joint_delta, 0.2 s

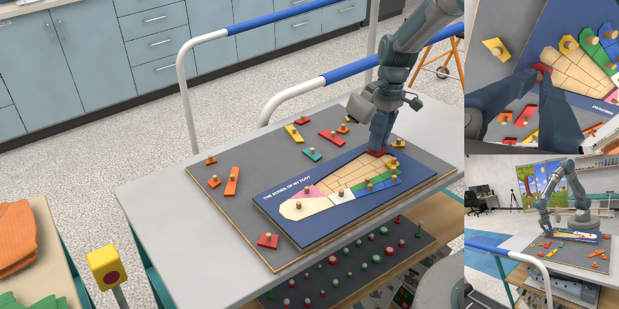R joints 24 27 107 13 54 -47, 492 -161 846, -5 22 -97, -24 94 23, 10. Torso joints 54. Base. Camera -133 571 1508, 73 -36 -58, -51 -85 -11

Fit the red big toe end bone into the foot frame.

R498500497496507506507 B500500500
